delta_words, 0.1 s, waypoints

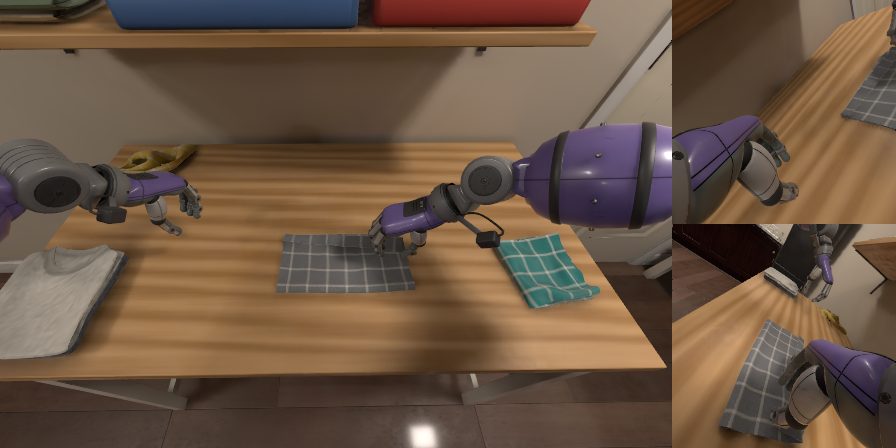R 115 463 299, -2 100 0, -98 -2 17, 31, tips 15 24 124, 21 70 125, 4 70 125, -13 71 122. L -293 416 340, 0 100 1, -40 1 -92, 31, tips 15 -24 125, 21 -70 126, 4 -70 125, -12 -71 122. Base. Head 0 52. Camera 1315, 0 78 62, 100 0 0

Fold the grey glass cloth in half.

R right 2 down 2 near 4 ccw 6 close 1t500500501i500500500m500500500r500501500 L left 18 up 2 near 3 ccw 2 close 1t500500501i500500500m500500500r500500500 B500500500 E498499
